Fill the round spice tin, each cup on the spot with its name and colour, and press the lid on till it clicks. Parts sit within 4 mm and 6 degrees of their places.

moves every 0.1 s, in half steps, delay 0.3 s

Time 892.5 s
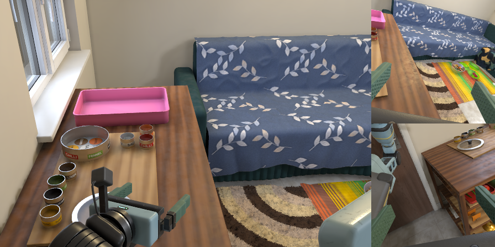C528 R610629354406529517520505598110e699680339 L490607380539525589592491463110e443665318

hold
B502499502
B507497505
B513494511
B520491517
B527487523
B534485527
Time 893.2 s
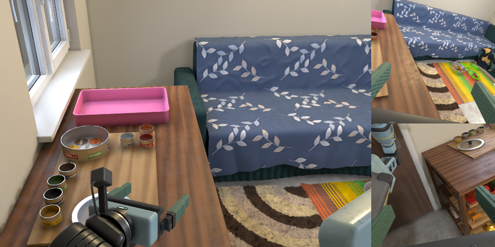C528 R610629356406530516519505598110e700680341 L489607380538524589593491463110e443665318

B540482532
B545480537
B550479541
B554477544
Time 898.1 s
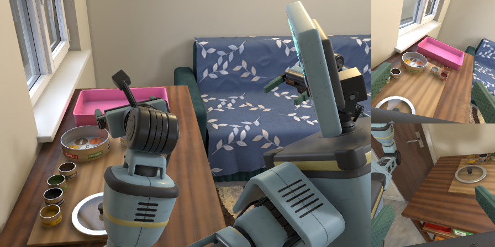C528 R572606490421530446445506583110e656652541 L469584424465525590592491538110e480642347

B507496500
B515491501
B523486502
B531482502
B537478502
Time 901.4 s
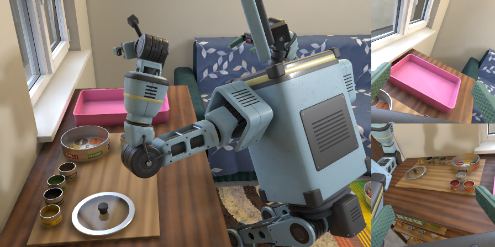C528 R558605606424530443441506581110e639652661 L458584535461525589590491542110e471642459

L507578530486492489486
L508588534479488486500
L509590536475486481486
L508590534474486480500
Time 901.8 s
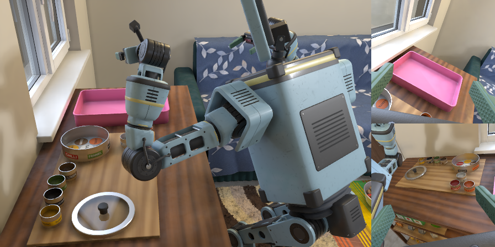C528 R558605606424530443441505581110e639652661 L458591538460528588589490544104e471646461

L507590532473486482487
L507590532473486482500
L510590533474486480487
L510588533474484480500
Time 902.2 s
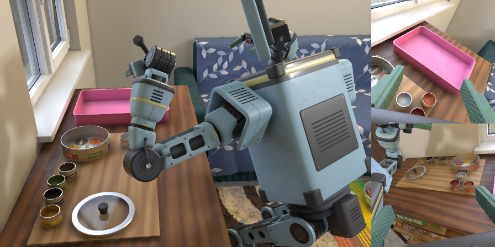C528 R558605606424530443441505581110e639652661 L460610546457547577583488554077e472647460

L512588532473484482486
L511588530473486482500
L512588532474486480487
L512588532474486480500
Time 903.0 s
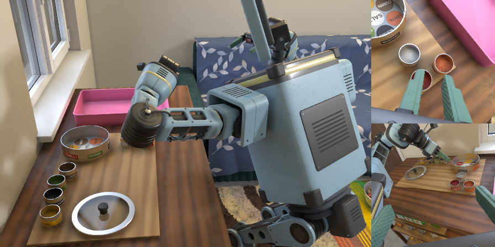C528 R558605606424530443441505581110e639652661 L464649559462583542566493575025e473612461

L506580512485492488500
L504562507
L502540504
L500518500500500500500
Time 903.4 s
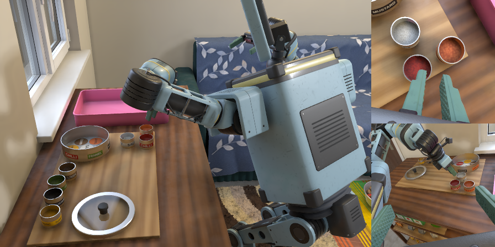C528 R558606607424530443441506581110e639652661 L467668565470593523558499582020e471596479

hold
L500500500
hold
L500502500
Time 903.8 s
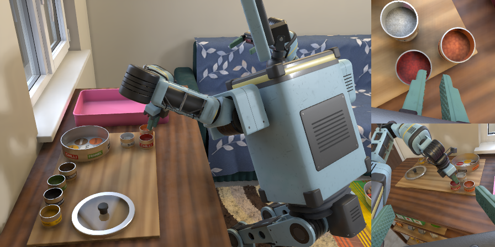C528 R558605606424530443441505581110e639652661 L467678566472594518556500583020e469596486

L494512501
L489524501
L489536501
L492540502
L496532502
L500520500
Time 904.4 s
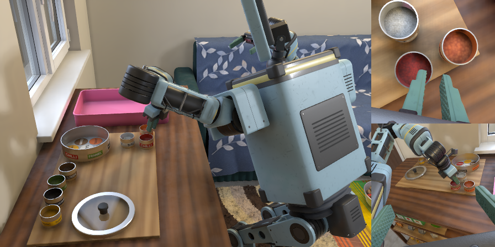C528 R558605606424530443441505581110e639652661 L466680566472594518556500583020e469597487

L500512500
L500508500
hold
hold
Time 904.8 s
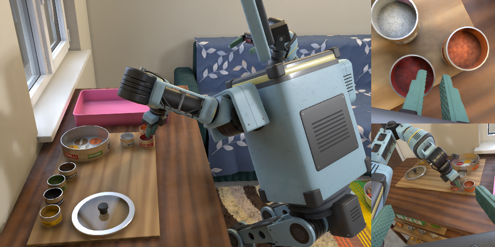C528 R558605606424530443441505581110e639652661 L465687566472594518556500583020e467599489

L500500500500500500480
hold
hold
hold
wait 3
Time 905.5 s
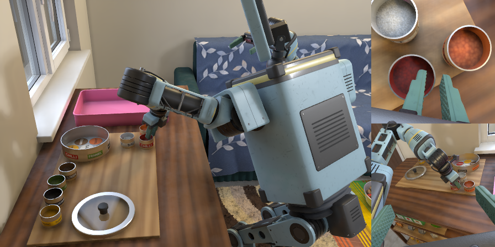C528 R558605606424530443441505581110e639652661 L465688566472594518556500583020e467599490

hold
hold
hold
L500480500
L499460498
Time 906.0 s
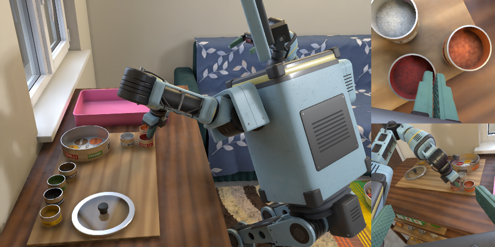C528 R558605606424530443441505581110e639652661 L465688566472594518556500583004e467599490

L489436497
L474420493500498500500
L448422486500494500500
L424438478500492500500
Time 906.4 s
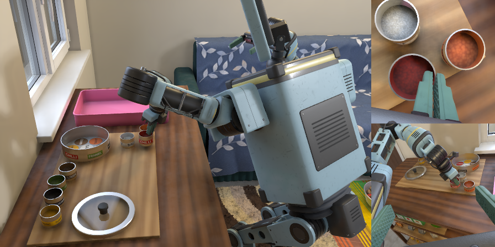C528 R558605606424530443441505581110e639652661 L465683566472594518556500583004e468598488

L408458473500490500500
L400474472500488500500e496528475
L399486473500488500500e495524485
L396492472500488500500e495516496
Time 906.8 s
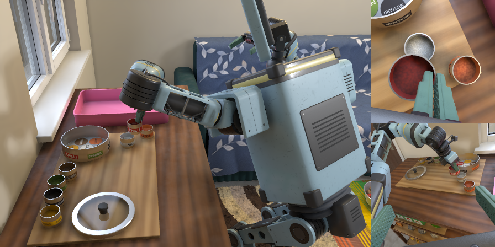C528 R558605606424530443441505581110e639652661 L452668562472594518552500585004e470598479

L396496472501488502500e495510503
L396498472499488503500e492508511
L396500472499490503500
L397502474500490500500
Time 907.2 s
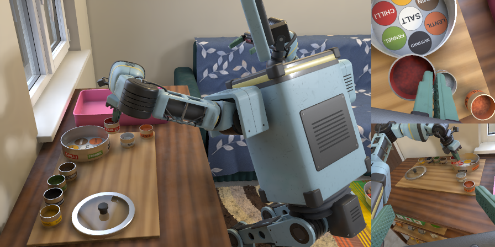C528 R558606606424530443441505581110e639652661 L430665556471595515544499590004e470602475

L404506475500490500500
L415514478501492502500
L444522486
L470524495
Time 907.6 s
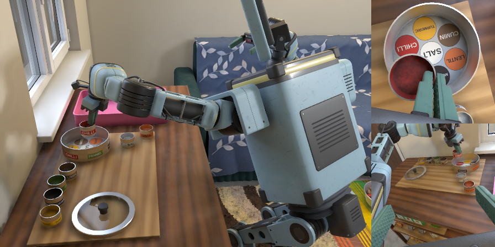C528 R558605606424530443441505581110e639652661 L408665549470595512537500593004e468604479

L490516498
L497504499500498500500
hold
hold
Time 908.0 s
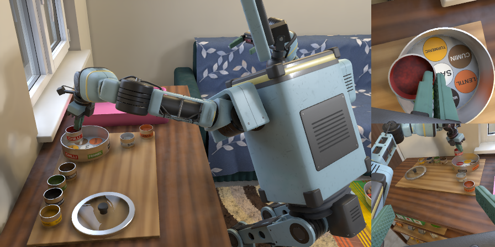C528 R558605606424530443441505581110e639652661 L397670547469594512535500594004e466605484

L501512497
L502526495
L500536496
L499540498
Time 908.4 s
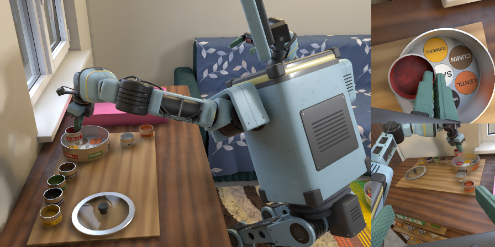C528 R558605606424530443441505581110e639652661 L397670547469594511534500594004e465606484

L500548500
L500554500
L500548500
L500534500
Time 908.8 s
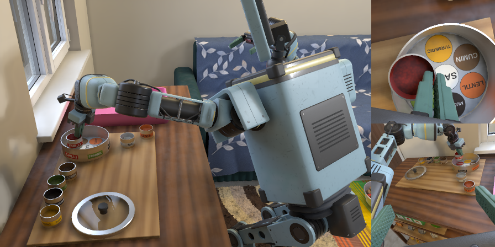C528 R558605606424530443441505581110e639652661 L397678546469595511534500594004e465608484

L500520500
L500510500500500500510
L500506500500500500507
hold
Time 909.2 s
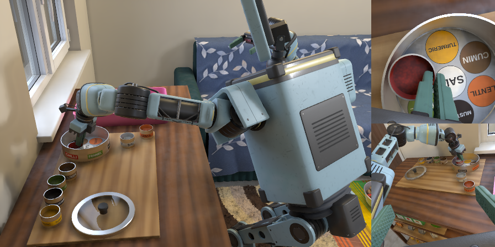C528 R558605606424530443441505581110e639652661 L397687546469594511534500594004e464610485

hold
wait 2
L500482500
L501462497
L503442483e509492473
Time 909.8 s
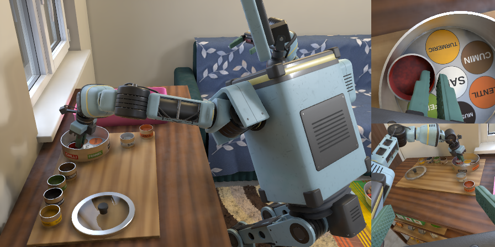C528 R558605606424530443441505581110e639652661 L397688546469594511534500594011e463611486

L501434463498496501503e513500455
L499446433498490501500e518512435
L500466408501486502500e522528419
L501484396501482502500e523552414
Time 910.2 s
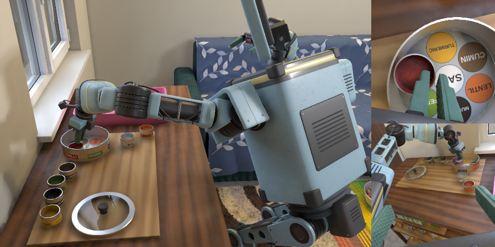C528 R558606607424530443441506581110e639652661 L398681544469594511534500594011e465609483

L501494396499480503500e523584418
L501500401498480501500e519620436
L500504408498482501503e519642459
L501504405498480501500e522634477
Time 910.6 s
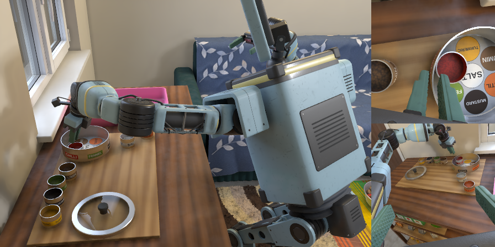C528 R558605606424530443441505581110e639652661 L398673527467594509525500597014e469616467

L503502395498478501500e526604485
L503502391499478503500e528576484
L502502389499478503500e529558483
L502502389498476501500
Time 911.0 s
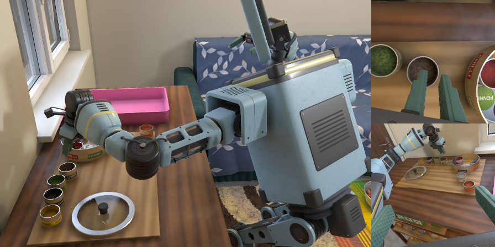C528 R558605606424530443441505581110e639652661 L398673508465594504511500599017e473643457

L503500391496476502503
L503502391497478504500
L502504394499478503500e526512476
L503518404498480501500e526508476
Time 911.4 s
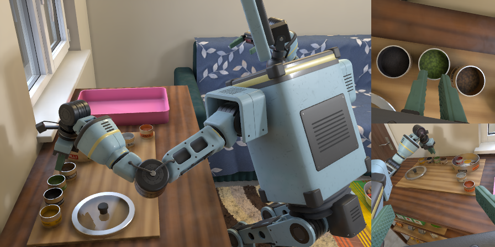C528 R558605606424530443441505581110e639652661 L399673485464593499495499600017e479657454

L501534423498486501500
L500544451498492501500
L500540478498496501500
L500526496
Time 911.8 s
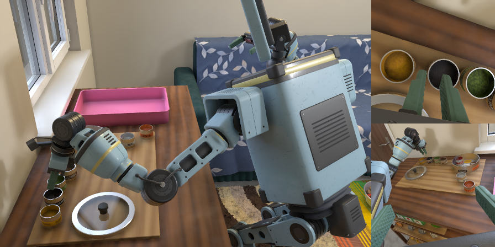C528 R558605606424530443441505581110e639652661 L400674463463593493480500598020e485661449

hold
hold
L498502501
L498512501
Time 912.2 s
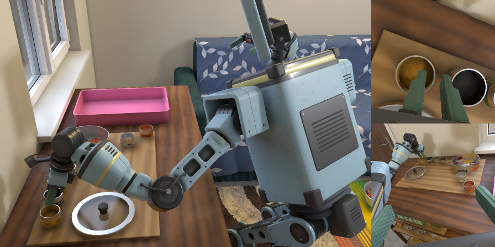C528 R558605606424530443441505581110e639652661 L400682456463592491476500597020e488665448

L498524501
L498528501
L498522501
L500514500
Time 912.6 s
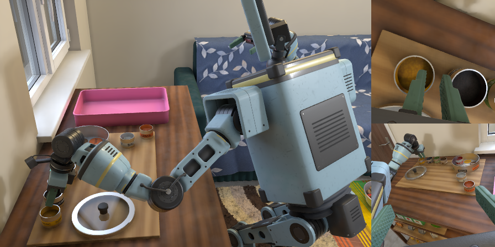C528 R558605606424530443441505581110e639652661 L400683457463592490476500597020e488666448

L502508499
hold
hold
L500500500500500500480
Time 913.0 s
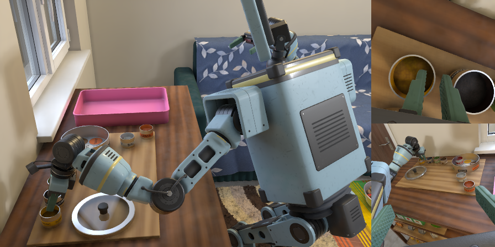C528 R558605606424530443441505581110e639652661 L400688457463592490476500597020e489667448

hold
hold
hold
hold
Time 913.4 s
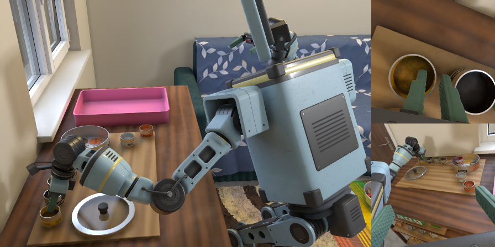C528 R558605606424530443441505581110e639652661 L400689457463592490476500597012e490668448

hold
L500480500
L500458504
L497434521
L494420541500502500500
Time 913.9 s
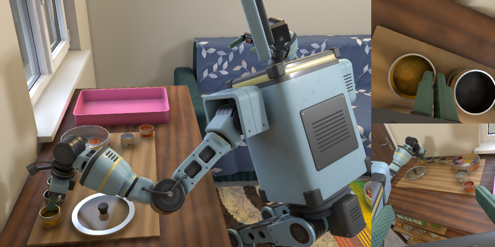C528 R558605606424530443441505581110e639652661 L400689457463592491476500597004e490668448

L493426569500508500500
L491446592500512500500
L488466605500514500500
L487480610500516500500
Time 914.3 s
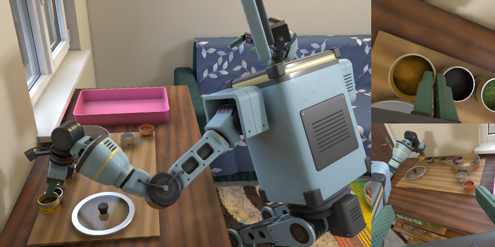C528 R558605606424530443441505581110e639652661 L399676461463592491476500597004e485661449

L487490612500516500500
L487494615502516499500
L488498616502518499500
L488500616503518501500
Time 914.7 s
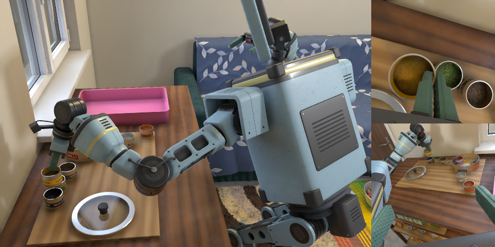C528 R558605606424530443441505581110e639652661 L397668482462592494486501599004e478651452

L487500615501516502500
L487500615500516500500
L488500616502516499500
L488502616502518499500
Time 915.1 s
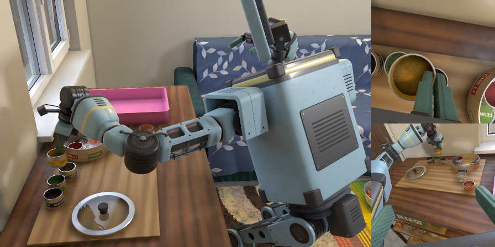C528 R558605606424530443441505581110e639652661 L394667507462592499498501600004e472632458

L488502616503518501500e478456594
L488502616503516501500e480474598
L487508612502514499500e484486600
L488514600500510500500e487498594
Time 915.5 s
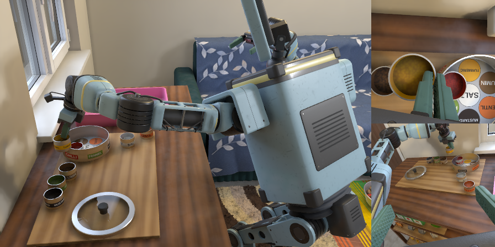C528 R558605606424530443441505581110e639652661 L391667530462593503510501600004e467611475

L494522568501506502500e490506564
L496526536
L498518510
hold
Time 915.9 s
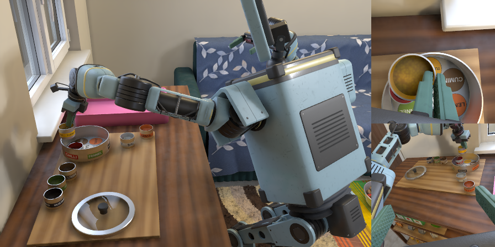C528 R558605606424530443441505581110e639652661 L388669553463593507519500598004e463607496

L500500500
hold
L500502500
L499510498
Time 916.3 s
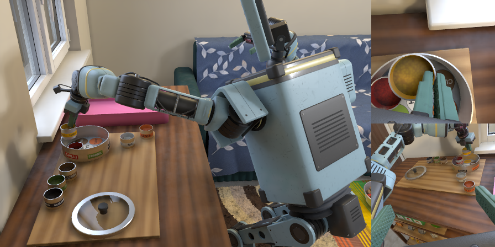C528 R558605606424530443441505581110e639652661 L388672558462592508520500598004e462609500

L499522498
L500536500
L500544500
L500546500
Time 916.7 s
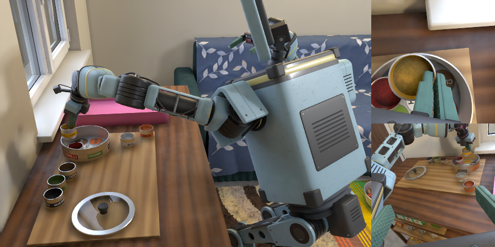C528 R558605606424530443441505581110e639652661 L388673558462592508520500598004e462609500

L500544500
L500534500
L500522500
L502512499
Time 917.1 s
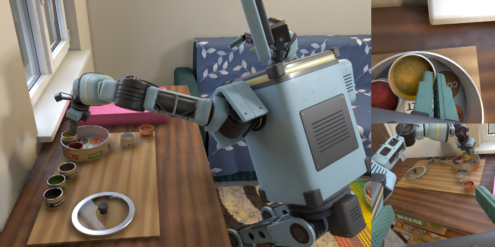C528 R558605606424530443441506581110e639652661 L387682558462592508520500598004e461612501

L502506499500500500510
L500504500500500500507
L500504500
L500504500499500498500
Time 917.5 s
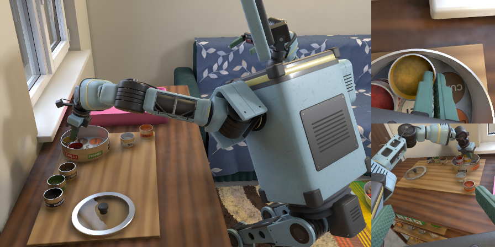C528 R558605606424530443441505581110e639652661 L387687558462592508521500598004e461614502

hold
hold
hold
hold
L500482500
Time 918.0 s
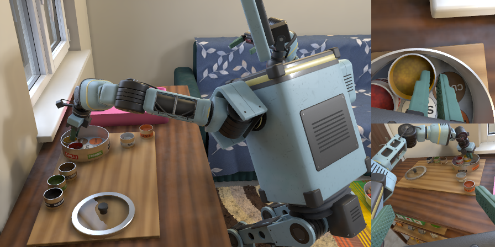C528 R558605606424530443441506581110e639652661 L388688558462592508521500598011e461614502

L501462497
L503442480
L509432460500498500504
L514444430500494500500e512486422
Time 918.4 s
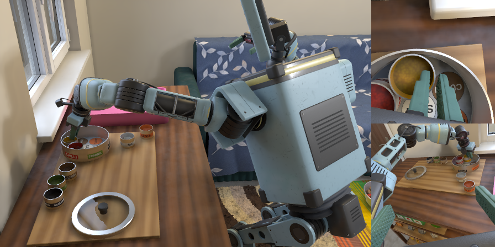C528 R558605606424530443441506581110e639652661 L387685558462592508521500598011e461613502

L519468405500492500500e514504401
L521488395500490500500e518520394
L521496395500490500505e522536397
L521500395499490498500e525560400
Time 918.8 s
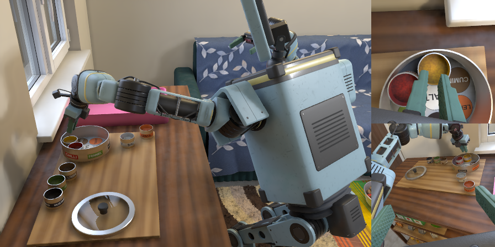C528 R558605607424530443441506581110e639652661 L390673547462592507518500598015e463609492

L521508395497492499500
L517526410497492499500
L513546433499492498500
L508548462
